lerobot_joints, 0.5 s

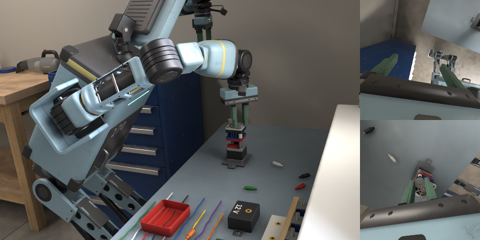R joints 154 2 -113 79 -56 77 123, 526 30 148, 0 0 -100, -84 -54 0, 25. L joints 58 125 10 113 -45 105 -155, 309 416 342, 0 0 -100, 0 -100 0, 110. Torso joints 283. Base. Camera 783 -1174 599, -34 88 -33, 94 33 -9
{"right_j1.pos": 154.0, "right_j2.pos": 2.4, "right_j3.pos": -113.5, "right_j4.pos": 78.9, "right_j5.pos": -56.0, "right_j6.pos": 76.5, "right_j7.pos": 123.4, "right_grip.pos": 22, "left_j1.pos": 57.6, "left_j2.pos": 125.3, "left_j3.pos": 9.5, "left_j4.pos": 113.2, "left_j5.pos": -44.6, "left_j6.pos": 104.8, "left_j7.pos": -154.9, "left_grip.pos": 100, "t1.pos": 283.0, "forward.pos": 0.0, "left.pos": 0.0, "turn_left.pos": 0.0}

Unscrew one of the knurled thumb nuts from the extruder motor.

{"right_j1.pos": 147.3, "right_j2.pos": 4.5, "right_j3.pos": -104.1, "right_j4.pos": 78.7, "right_j5.pos": -65.3, "right_j6.pos": 83.3, "right_j7.pos": 59.1, "right_grip.pos": 18, "left_j1.pos": 57.6, "left_j2.pos": 125.3, "left_j3.pos": 9.5, "left_j4.pos": 113.2, "left_j5.pos": -44.6, "left_j6.pos": 104.8, "left_j7.pos": -154.9, "left_grip.pos": 100, "t1.pos": 283.2, "forward.pos": 0.0, "left.pos": -0.1, "turn_left.pos": 0.0}
